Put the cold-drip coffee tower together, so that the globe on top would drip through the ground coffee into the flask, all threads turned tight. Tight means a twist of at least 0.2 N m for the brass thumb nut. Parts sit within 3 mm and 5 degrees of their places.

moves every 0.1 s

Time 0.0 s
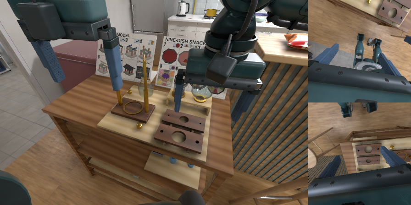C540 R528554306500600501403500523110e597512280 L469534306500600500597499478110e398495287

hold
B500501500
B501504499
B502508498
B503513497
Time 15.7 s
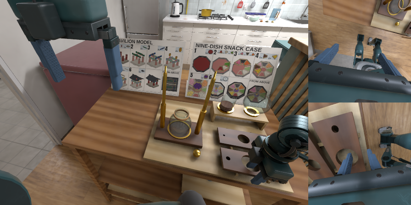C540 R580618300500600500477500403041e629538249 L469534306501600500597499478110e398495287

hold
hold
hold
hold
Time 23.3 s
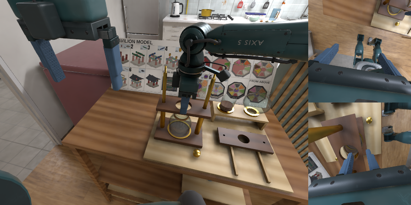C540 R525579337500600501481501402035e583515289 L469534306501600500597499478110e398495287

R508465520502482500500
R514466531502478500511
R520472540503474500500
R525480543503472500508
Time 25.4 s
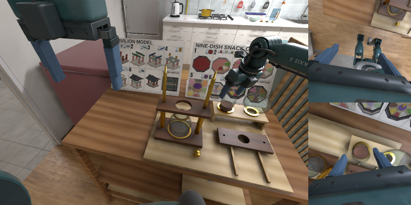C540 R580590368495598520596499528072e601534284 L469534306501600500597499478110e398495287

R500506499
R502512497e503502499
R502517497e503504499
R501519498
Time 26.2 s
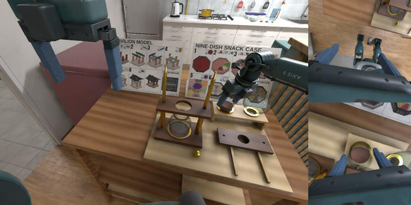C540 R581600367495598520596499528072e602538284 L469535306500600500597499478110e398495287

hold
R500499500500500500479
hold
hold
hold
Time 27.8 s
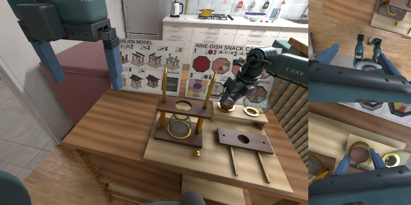C540 R581597367495598520596499528055e603537283 L469535306500600500597499478110e397495287

R498472500
R493469499499503500500
R485468497499507500500
R474468495500509500500
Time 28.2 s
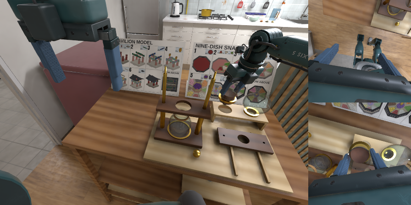C540 R578585366496598520597500523055e601531284 L469535306500600500597499478110e397495287

R466469493500509500500
R462471492499509500500
R461472492499509500500
R461472492500510500500
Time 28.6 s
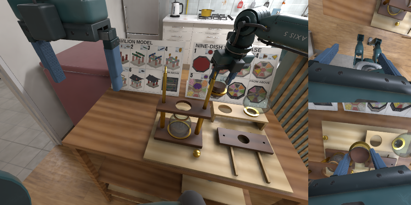C540 R562572364499598520600500510055e596523285 L469535306500600500597499478110e398495287

R461473491500510500500
R460476488500510500500
R459481485500510500500e481482503
R459489480500510500500e484484501
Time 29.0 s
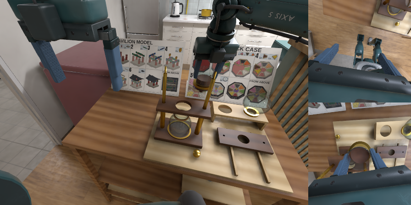C540 R542561358502598520600500492055e588516287 L469535306500600500597499478110e398495287

R460496476500509500500
R466502474500509500500
R474506473500509500500
R483507478500507500500
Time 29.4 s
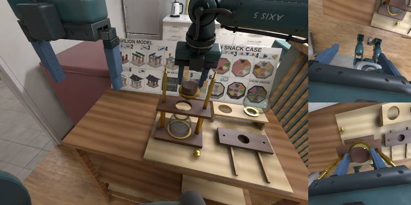C540 R529562347505598520598499479055e584511287 L469534306501600500597499478110e398495287

R490505485500504500500
R495503492
hold
hold
hold
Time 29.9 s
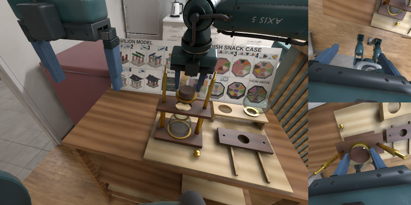C540 R527564344505598520597499477055e584511287 L469534306500600500597499478110e398495287

R500502503
R499505505
R499507504
R499507501
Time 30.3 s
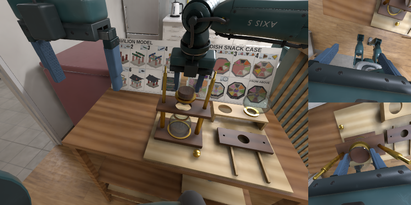C540 R527566345505598520597499477055e583512288 L469534306501600500597499478110e398495287

R500509500
R500512499
R500515500
R500515500500501501500
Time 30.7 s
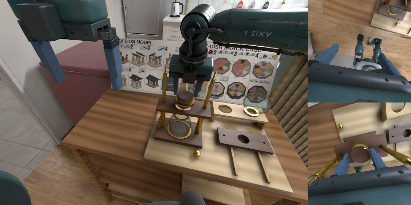C540 R527570345505598520597499477055e584514289 L469534306501600500597499478110e398495287

R500511500
R501507500
R500504500
hold
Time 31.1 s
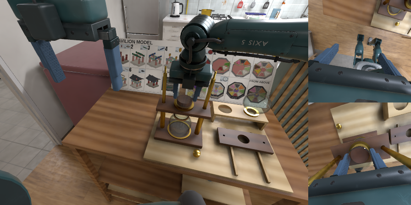C540 R527574345505598520597500476055e584516289 L469534306501600500597499478110e398495287

hold
R500500499500500500517
hold
R500500500
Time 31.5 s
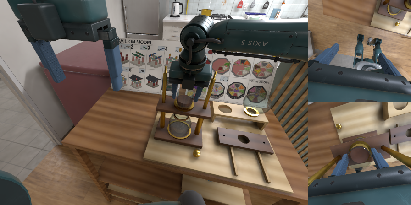C540 R527575345505598520597500476067e584516289 L469534306501600500597499478110e398495287

hold
hold
hold
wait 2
R500492498
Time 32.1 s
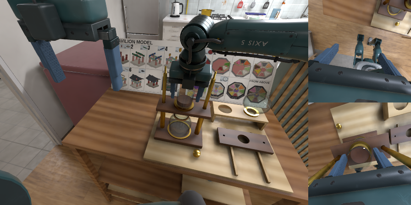C540 R527574345505598520597500476072e584516289 L469534306501600500597499478110e398495287

R499483496
R499476495
R499474494500502500500
R503477490499513503500
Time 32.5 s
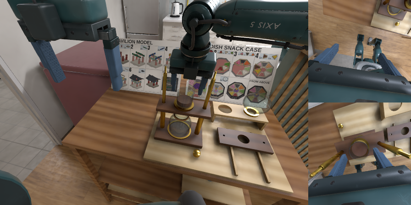C540 R526564342505598520596501473072e584512287 L469534306501600500597499478110e398495287

R508483484498524505505
R520493474497527505500
R531502467498524505508e535494477
R540512465498519504500
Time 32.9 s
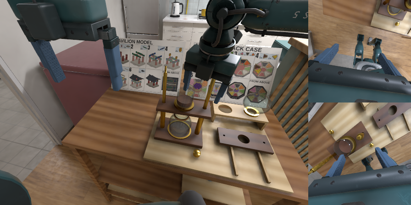C540 R536562331504599516580507440083e594508281 L469534306501600500597499478110e398494287

R544520467498517503506
R545529475497519503500
R544535485497521503505
R543539496497524503500
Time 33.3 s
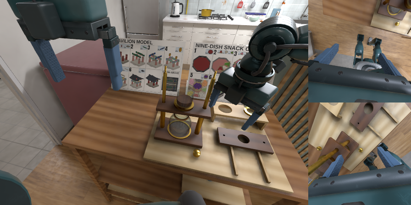C540 R553573322503599512562508422094e611514269 L469534306501600500597499478110e398495287

R541541504497527504503
R540542510497528504500
R540542514497527503500
R539542516497527502500e505517500
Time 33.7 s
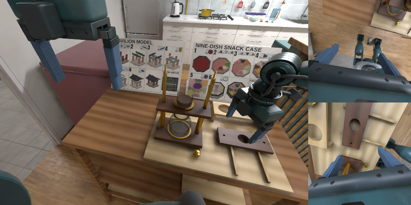C540 R573593326501600506520506402097e618524265 L469534306501600500597499478110e398495287

R537541516497526502503
R532538514497524501500
R527536511497522501500
R518528508498517500500
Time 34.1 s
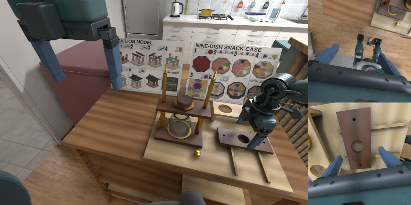C540 R586610331500600501485501401100e619532267 L469534306501600500597499478110e398495287

R509519505499512500500
R503509502500506500500
hold
hold
hold
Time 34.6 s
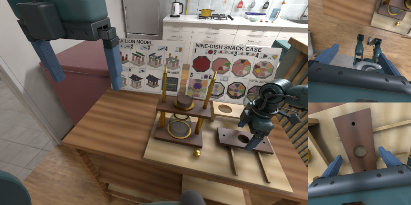C540 R588613332500600500478500403100e618534268 L469534306501600500597499478110e398495287

R500506499
R500512498
R501514498
R500512499
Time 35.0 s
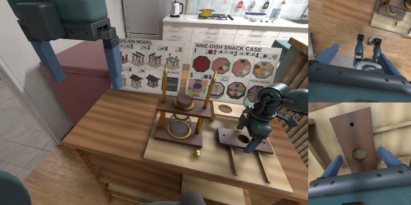C540 R588617332500600500478501403100e618536268 L469534306501600500597499478110e398495287

R500508500
R500502500
hold
R500499500500501500460
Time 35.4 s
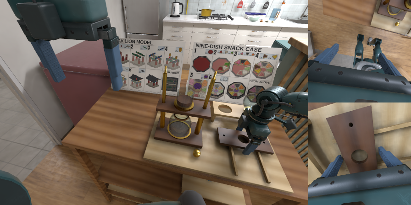C540 R588619332500600501478501402100e618537268 L469534306501600500597499478110e398495287

R500500500500501500460
R500500500500500500460
R500500500500500500460
R500500500500500500460
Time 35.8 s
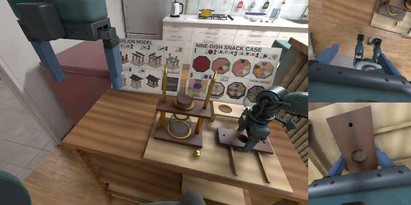C540 R588619332501600501477501403080e618537268 L469534306501600500597499478110e398495287

R500500500500500500490
R500500500500500500490
R500500500500500500490
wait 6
R500492500
R500483500
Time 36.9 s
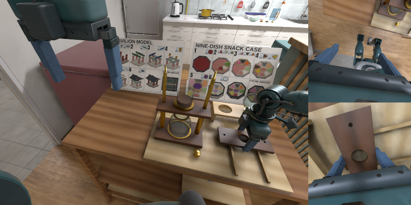C540 R588617332501600501477501403079e618536268 L469534306500600500597499478110e398495287

R498471498
R495463495
R489455491e502477492
R484452487
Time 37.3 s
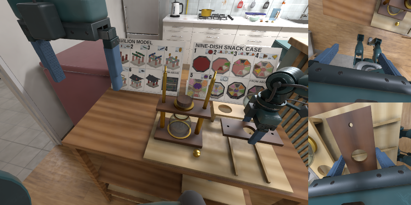C540 R584600329501600501477501403079e620529265 L469534306500600500597499478110e398495287

R479452484
R475454482
R471456481
R467459481499500500500
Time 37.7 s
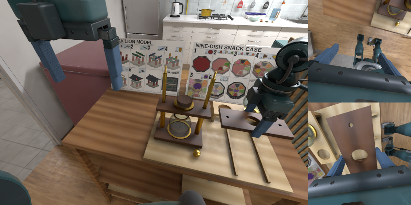C540 R573580321500600501477501403079e619520262 L469534306500600500597499478110e398495287

R464460484
R462461486
R460463490e480475511
R459464494
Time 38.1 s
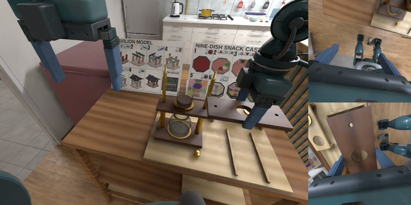C540 R556564316501600501477501403079e613511265 L469534306500600500597500478110e398495287

R458464501
R458465507500500500500
R460467516
R463469525
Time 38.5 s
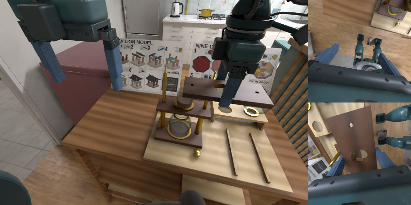C540 R539549321501600500477500403079e599502273 L469535306500600500597500478110e398495287

R466474534
R471480540
R478490540
R486500537
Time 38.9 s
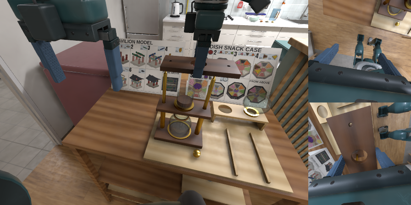C540 R528542337501600500477500403079e580500282 L469535306500600500597500478110e398495287

R493507528
R498509518
R501506509
hold
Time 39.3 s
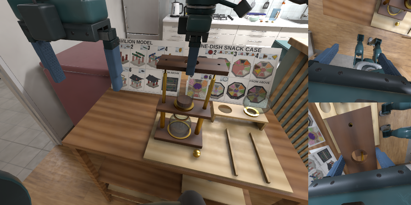C540 R526545343501600500477500403079e573503286 L469535306500600500597499478110e398495287

R501500500
hold
R500500500
R500503501
R499507502
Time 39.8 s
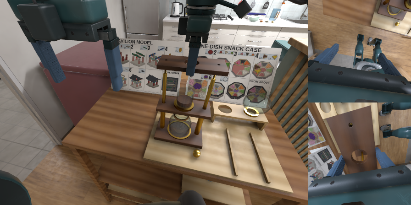C540 R526546344501600500477501403079e574503287 L469535306501600500597499478110e398495287

R499508502
R500508501
R500511500
R500513499
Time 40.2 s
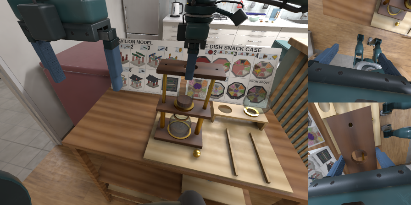C540 R526550344501600501477501403079e574505287 L469535306501600500597499478110e398495287

R500511500
R500508500
hold
R500501500
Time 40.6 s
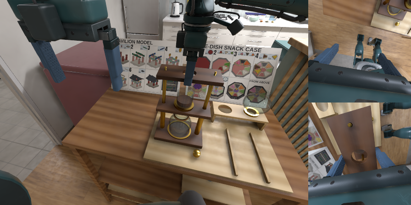C540 R526553344501600500477501403079e575506288 L469535306501600500597499478110e398495287

hold
hold
R500501500500500500517
hold
hold
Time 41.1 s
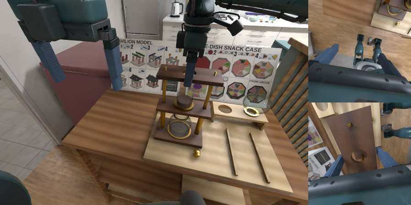C540 R526554344500600501477501403094e576506288 L469535306501600500597499478110e398495287

hold
hold
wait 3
R500492500 L503504506500496499500
R501484500500500500497 L506509513500490498496
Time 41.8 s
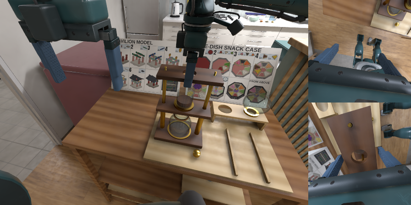C540 R526553344500600501477501403096e575506288 L470535307501600500598499480110e398495287

R506478497 L510514522501484498500
R514477494500500500490 L514518530501479497489
R529481488 L517523537500474495500e513500512
R541489483500500500487 L519526542500470494489e515500514
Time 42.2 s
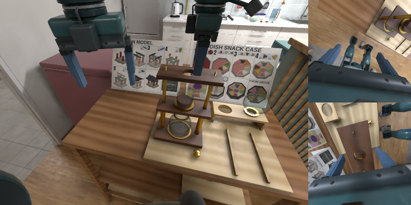C540 R533543341500600501477501403085e580502284 L475543319506600501599494510099e402495292

R547498479 L520527544500469494500e518501517
R548507478500500500483 L521527544499468494487e520503518
R544520478 L520527545498467493500e521505519
R538531479499500500487 L520527545498466493487e522506519
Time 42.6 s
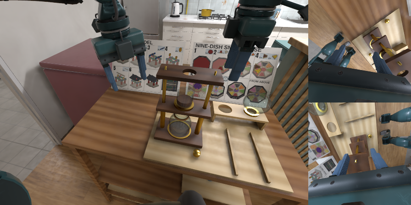C540 R550545333500600502477502403059e599503274 L483553336512599502586488550077e411496300

R529540481 L520528545497465493500e521512522
R522546483499500500496 L521529544496465492490e520519524
R518549485e523518487 L520530543496467492500
R516549486 L519532541496469493493
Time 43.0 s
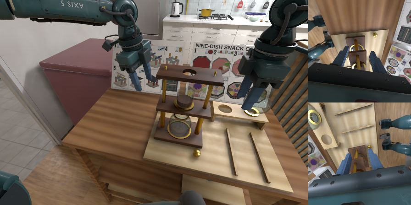C540 R563565324500600501477501403046e612512267 L492567357521598505544486589058e420502310

R514544487 L519534539496472493500
R512537490 L519537538496475493496
R508527493 L518539535496477494500
R506518495500500500497 L517542530496479495500
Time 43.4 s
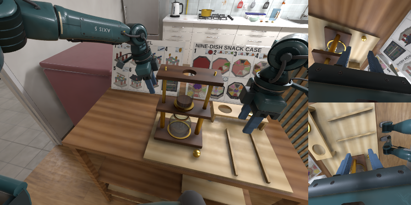C540 R568581320500600500477500403046e618519264 L499581371527596507510490599047e432513318

R503508497 L517545524496482495500
R501502499 L517547518496483495500
L516544510497485495500
L513538504498488496497e510527506
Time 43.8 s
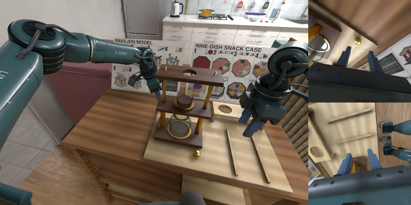C540 R569584319500600501477501403043e618520263 L507603380531595509480498598047e441526323

L509528500498492497500e504523504
L506518498499495498500e501514502
L503508498500497499500
hold
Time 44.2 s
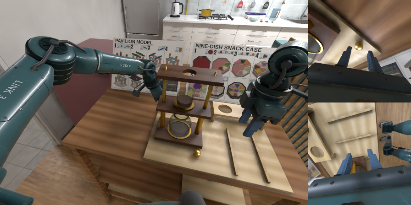C540 R569584319500600501477501403043e618520263 L510612380533594510471500596044e442533325

L500500500
hold
L500501500
L501504500499500500500
L501509499
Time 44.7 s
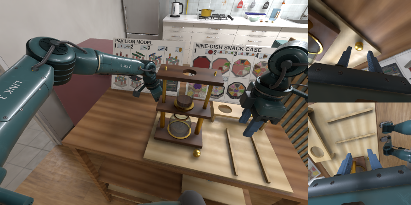C540 R569584319500600501477501403043e618520263 L510612380533594510471500596044e443533325

L502513499
L502515500500499500500
L502513500
L501510500
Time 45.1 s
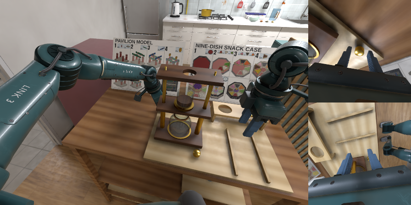C540 R569584319500600501477501403043e618520263 L511618380533594509470501595044e444537325

L500506500
hold
hold
L500500500500500500460
L500500500500500500460
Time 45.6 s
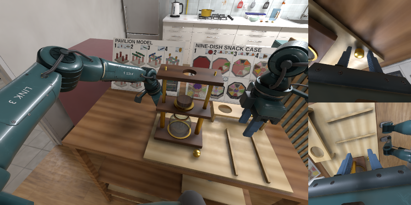C540 R569584319500600501477501403043e618520263 L511620380533594510470501595043e444538325

L500500500500500500460
L500500500500500500466
hold
hold
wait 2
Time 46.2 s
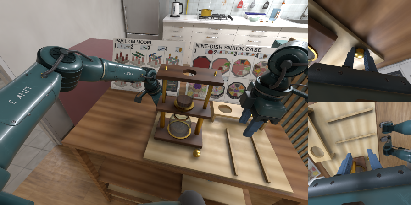C540 R569584319500600501477501403043e618520263 L511620380533594509470501595025e444538325

L500492501
L500483501
L497470502
L493461502
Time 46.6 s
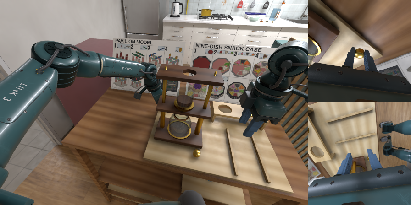C540 R569584319500600501477501403043e618520263 L510613380533594510470501595025e443534325

L489453502
L485449500
L482447497
L481447493e480469489
